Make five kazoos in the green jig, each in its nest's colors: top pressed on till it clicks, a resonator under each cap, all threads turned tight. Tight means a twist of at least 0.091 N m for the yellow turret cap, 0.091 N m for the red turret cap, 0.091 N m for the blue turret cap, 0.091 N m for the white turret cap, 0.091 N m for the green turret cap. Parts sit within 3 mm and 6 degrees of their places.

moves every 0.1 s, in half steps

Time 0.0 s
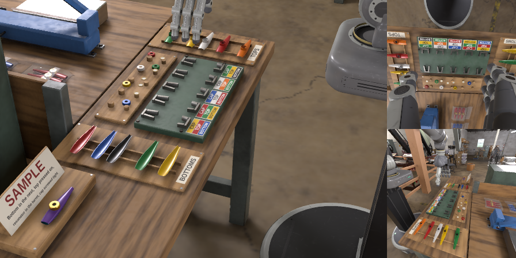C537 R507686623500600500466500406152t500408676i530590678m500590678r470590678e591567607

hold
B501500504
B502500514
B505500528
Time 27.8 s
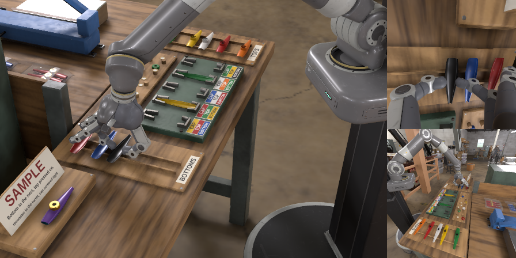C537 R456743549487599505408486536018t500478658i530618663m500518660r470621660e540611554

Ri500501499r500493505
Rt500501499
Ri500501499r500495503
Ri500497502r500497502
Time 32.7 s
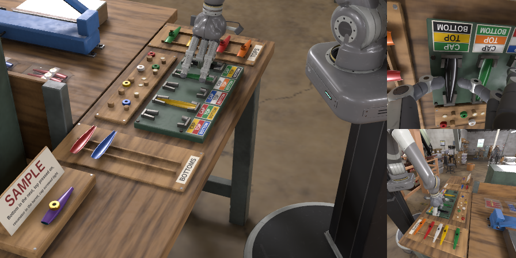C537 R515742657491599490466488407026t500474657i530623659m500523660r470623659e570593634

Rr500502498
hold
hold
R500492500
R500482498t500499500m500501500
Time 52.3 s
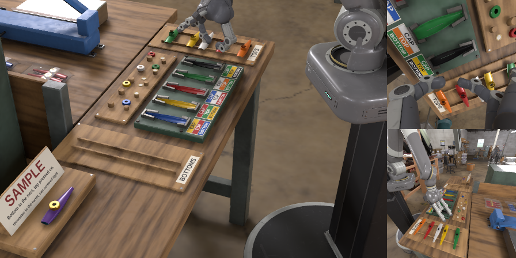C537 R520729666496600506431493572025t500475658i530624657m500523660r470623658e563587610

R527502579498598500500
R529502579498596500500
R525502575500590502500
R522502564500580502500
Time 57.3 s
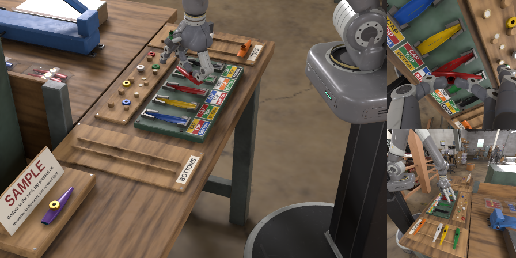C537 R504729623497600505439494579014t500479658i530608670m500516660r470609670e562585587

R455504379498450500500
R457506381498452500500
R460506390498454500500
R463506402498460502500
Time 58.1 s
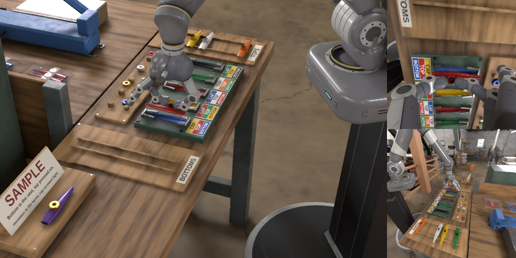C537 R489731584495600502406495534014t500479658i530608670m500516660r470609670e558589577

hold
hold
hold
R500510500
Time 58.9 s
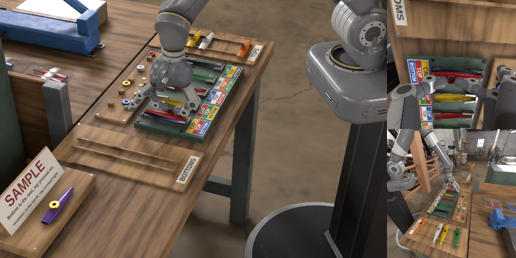C537 R489736584495600501406495534014t500479658i530608670m500516660r470609670e554591577

R500512500
R500508500
R502510500
R502518500t500504498i500497501m500494497r500504497
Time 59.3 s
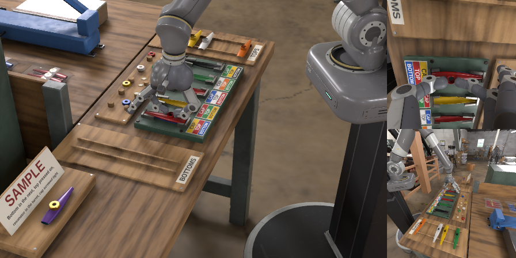C537 R489738584494600501406494534014t500480657i530608670m500517660r470609670e553592577

R500526500i500496502m500493497r500503498
R500532500i500494503m500491497r500501499
R500536500i500492504r500501499
R502536500i500492504r500500499
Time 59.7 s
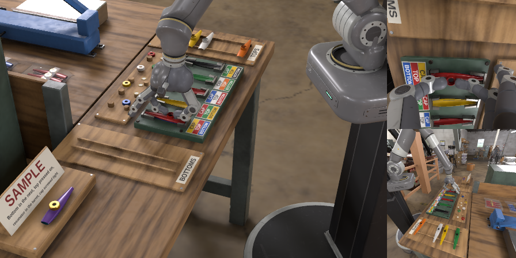C537 R489740584494600501406494534015t500479655i530601673m500517656r470606671e552593577

R504536500
R504536500m500492501
R504534500
R502522500
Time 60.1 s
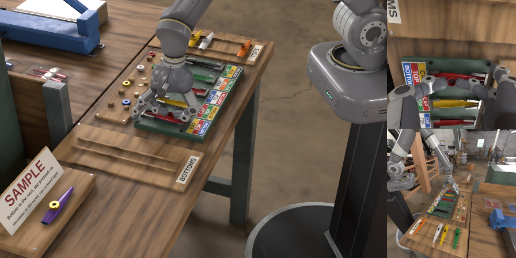C537 R489741584494600501406494534016t500479653i530596675m500518657r470603673e551593577

R502508500
R502498500i500498501m500491499r500505497
R502490500
R502486500
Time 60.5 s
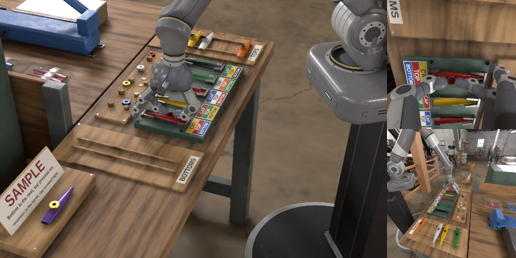C537 R489739584495600501406495535014t500479657i530595676m500517660r470605672e553592577

R500488500
hold
R500498500
hold
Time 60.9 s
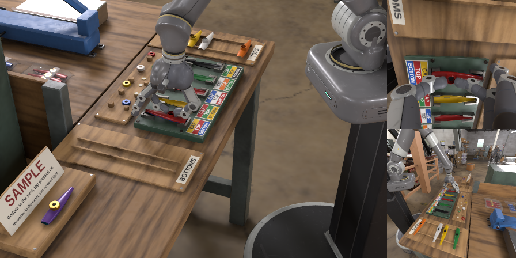C537 R489738584494600501406494534014t500479658i530595676m500516660r470608671e554591577

Rt500506497
hold
hold
hold
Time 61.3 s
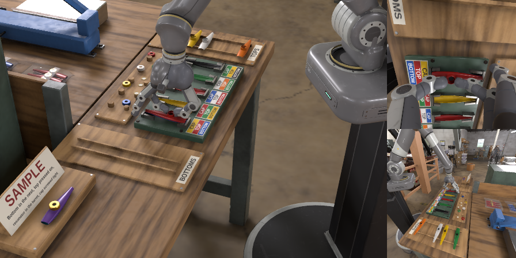C537 R489738584494600501406494534014t500480658i530595676m500516660r470608671e554591577

R500504500
R500508500
R500508500
R500506500t500504498m500494497
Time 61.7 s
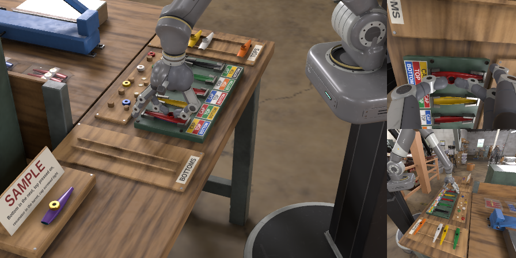C537 R489739584494600501406494534014t500480657i530595676m500517660r470608671e553592577

R500502500t500501499m500498499
R500500500t500499500m500501500
Rt500497500m500502500
Rt500497500m500503500
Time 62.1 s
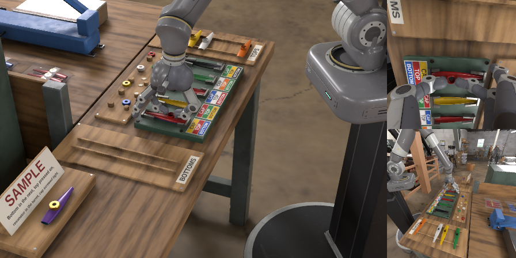C537 R489739584494600501406494534016t500478657i530595676m500518660r470608671e553592577

hold
Rt500499500i500509496m500502500r500505497
Ri500519490r500511492
Ri500522486
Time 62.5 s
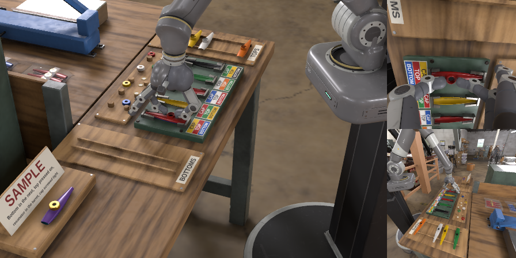C537 R489739584494600501406494534020t500477657i530608670m500520660r470613666e553592577

R500498500i500518487r500506495
R500492500i500511491r500505495
R500484502t500498501i500508494m500502500r500507494
R503468510500504500500r500508494
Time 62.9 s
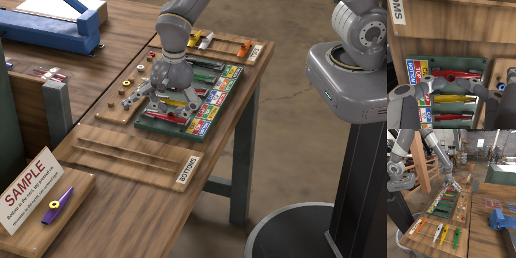C537 R489736584494600501406494535022t500476658i530623658m500521660r470622659e554591577

R506456525500510500500
R513462557500522500500i500501499
R520478590500536498500
R526492613498544498500
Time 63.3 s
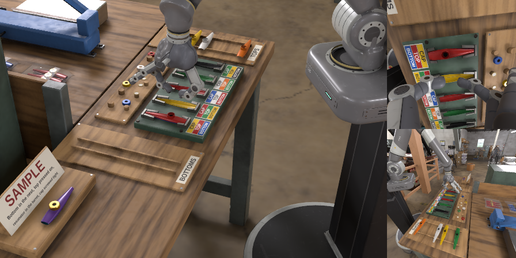C537 R493729599495600502416495554024t500475658i530624657m500522660r470623658e560587581

R528498625500548500500
R528500627500550500500
R528500625500550500500
R528500625502550498500
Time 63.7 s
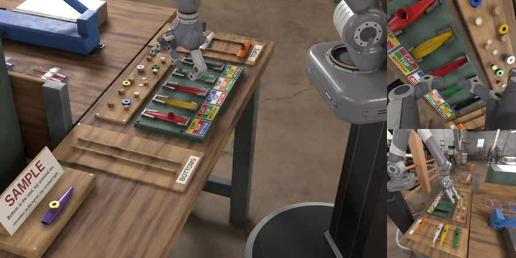C537 R499729628496600503442495582024t500475658i530625657m500522660r470623658e559587590

R528500625502550498500
R528500627502550500500
R528500627500550500500
R528500627500550500500
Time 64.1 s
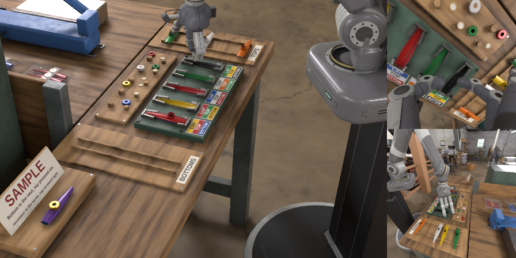C537 R505729656499600504478496597024t500475658i530625657m500522660r470623658e554591599

R528502625502550500500
R528502625502550500500
R529502623502550500500
R527502617502546500500
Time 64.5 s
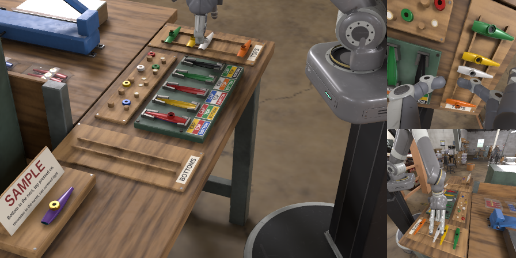C537 R512730684501600505517495598024t500475658i530625657m500522660r470623658e548598610

R523502601502540500500
R516502568502526500500
R509502535500514500500
R503500512
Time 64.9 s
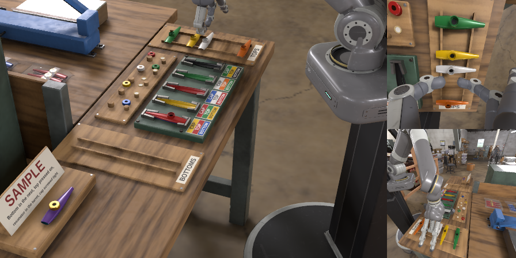C537 R515730697502600504534496594024t500475658i530625657m500522660r470623658e545605619

R500498504502500500500
hold
hold
hold
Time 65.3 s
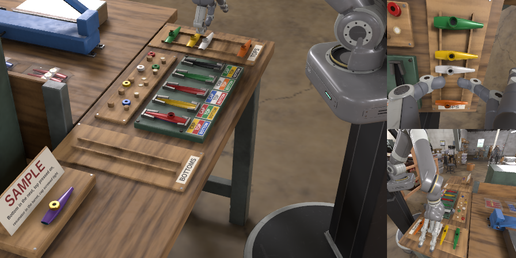C537 R515730697502600505534495594024t500475658i530625657m500522660r470623658e545605619

R500512498
R500524498
R500534500
R500540500
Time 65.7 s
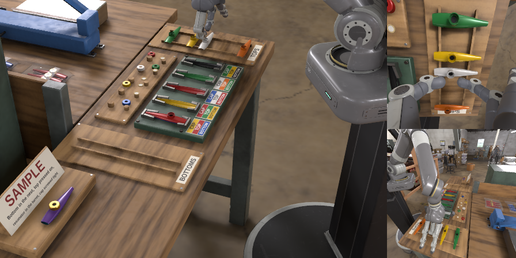C537 R515736697502600505534495594024t500475658i530625657m500522660r470623658e543607620

R500536500
R500528498
R500516500
R500508500
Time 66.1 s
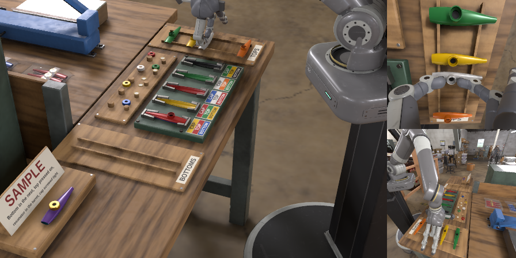C537 R515741697502600505534495594024t500475658i530625657m500522660r470623658e541610622

hold
hold
Rt500505500m500495500
Rt500506500
Rm500495500
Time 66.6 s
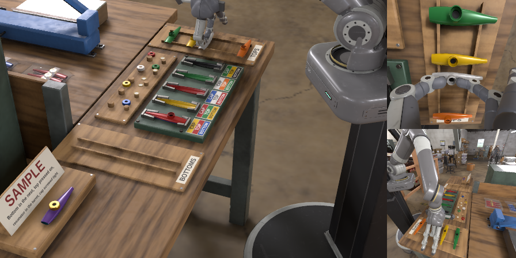C537 R515741697502600505534495594020t500477658i530625657m500520660r470623658e541610622

Rt500504500m500494500
Rt500499499i500499501m500497498
Rt500501498i500496504m500495497r500499501
Ri500493506r500496503
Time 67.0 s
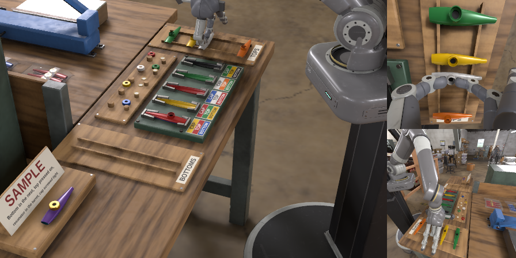C537 R515741697502600505534495594015t500479658i530624658m500517660r470623658e541610622

Rt500504498i500493506m500495498r500495505
Rt500503499i500495504r500495504
Ri500495504r500495504
Rr500497502
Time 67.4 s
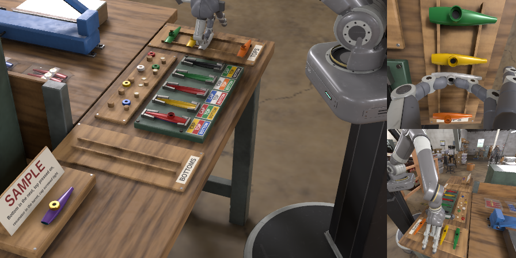C537 R515741697502600505534495594014t500479658i530616664m500516660r470615665e541610622

R502500500
R502492500
R500482498
R497462490500494500500t500504498i500499501m500495498r500503497
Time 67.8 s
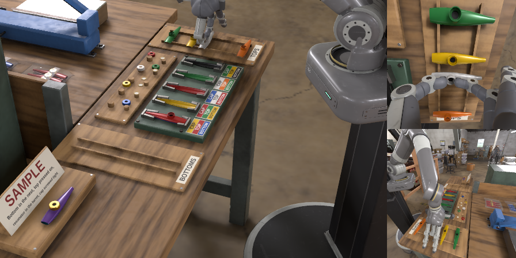C537 R515740697502600505534495594014t500479658i530614666m500516660r470611668e542609621

R494448473500484500500i500498502m500494498r500502498
R490454437500464500500t500505498i500497502m500493497r500501499
R485468400500442500500i500497502m500492496r500501499
R479484376500428500500t500506497i500496502r500501499
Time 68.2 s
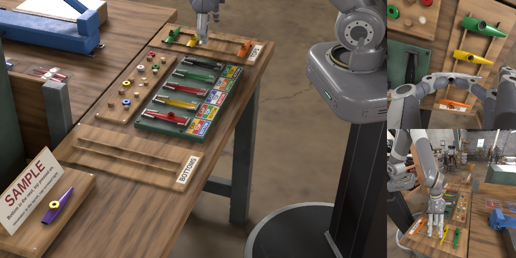C537 R513730684500600506507494600014t500479658i530611668m500516660r470607671e549598613

R478494365500422498500i500495503
R479500363500420498500i500494504r500503498
R479502361498420498500i500493504
R479504363498420498500
